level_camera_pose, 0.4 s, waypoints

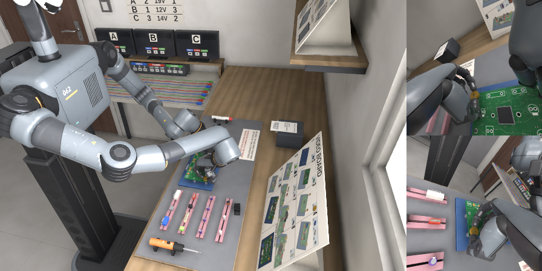R -41 811 770, -1 100 0, -68 0 74, 7, tips 17 29 108, 25 61 108, 6 44 75, -13 41 66. L -2 811 910, 0 100 1, -99 0 -14, 6, tips 17 -30 107, 25 -61 109, 6 -44 75, -13 -41 66. Base. Camera 1653, -4 61 79, 100 6 0
R490703443499600500432500574007t500500500i500500500m500500500r500500500 L500703477500600501401500486006t500500500i500500500m500500500r500500500 B500500500

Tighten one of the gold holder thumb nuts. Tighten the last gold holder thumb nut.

R490703443500600500433500574000t501509496i499491495m500500495r500500495 L499703478500600501401500487000t501491495i499509494m500500494r500500495
